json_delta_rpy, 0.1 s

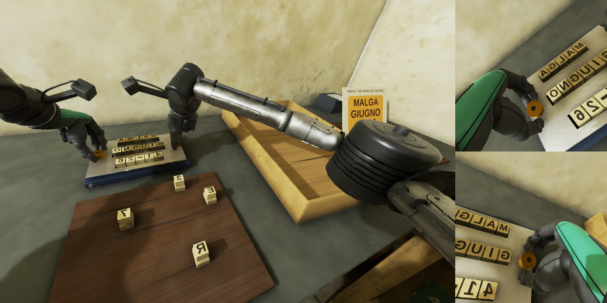R 719 11 43, 1 15 -99, 100 -6 0, 33, tips 15 22 124, 25 70 126, 6 70 125, -10 42 57, -22 41 52. L 679 203 45, 0 -14 -99, -100 -5 1, 33, tips 16 -23 124, 25 -71 125, 6 -71 125, -10 -42 57, -22 -41 52. Base. Head -13 14. Camera 259 -22 329, 79 -22 -58, -21 -97 8

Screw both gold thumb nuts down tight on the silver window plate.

{"right": {"position": {"x": 0.4, "y": -0.2, "z": -0.3}, "rotation": {"roll": 0.3, "pitch": 0.0, "yaw": 9.9}, "grip": 0.38, "middle": {"middle_x": 0.0, "middle_y": -2.0, "middle_z": 0.0}, "ring": {"ring_x": 0.1, "ring_y": -1.1, "ring_z": 3.3}, "little": {"little_x": -0.2, "little_y": 0.7, "little_z": 1.9}}, "left": {"position": {"x": 0.6, "y": -0.2, "z": 0.6}, "rotation": {"roll": 0.3, "pitch": -0.1, "yaw": 9.3}, "grip": 0.37, "ring": {"ring_x": 0.1, "ring_y": 1.2, "ring_z": 4.0}, "little": {"little_x": 1.0, "little_y": 1.4, "little_z": 2.9}}}
